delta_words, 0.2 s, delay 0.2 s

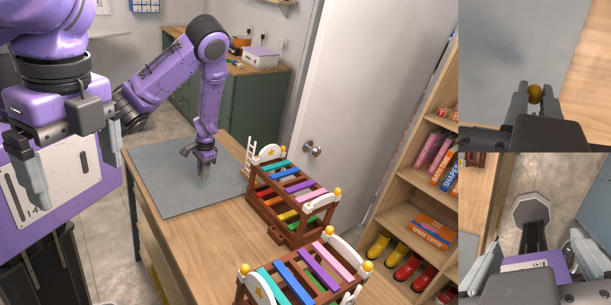R -168 249 306, 0 100 0, -50 0 -87, 94. L -31 689 907, 1 100 1, 52 0 -85, 20. Base. Camera 793, 5 54 84, 100 -10 0

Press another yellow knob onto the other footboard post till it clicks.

R right 0 tipaway 0 L right 88 up 43 near 66 tipnear 1 close 9 B500500500
